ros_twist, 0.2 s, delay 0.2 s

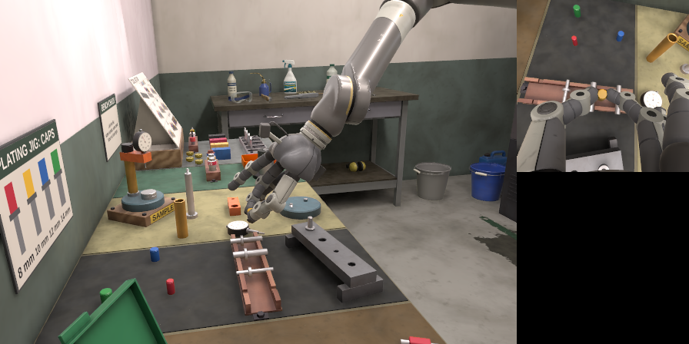R 639 -159 115, 66 3 -75, 12 -99 6, 8, tips 0 -18 175, 30 95 176, 0 13 177, -30 98 175. Camera 687 592 425, -7 -95 -30, -100 9 -4

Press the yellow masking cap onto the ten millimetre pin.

twist: {linear: {x: -0.205, y: -0.051, z: 0.000}, angular: {x: -0.02, y: -0.02, z: 0.57}}
gripper: {position: 0.000}
thumb: {thumb_x: 0.000, thumb_y: 0.000, thumb_z: 0.000}
index: {index_x: 0.000, index_y: 0.000, index_z: 0.000}
middle: {middle_x: 0.000, middle_y: 0.000, middle_z: 0.000}
ring: {ring_x: 0.000, ring_y: 0.000, ring_z: 0.000}
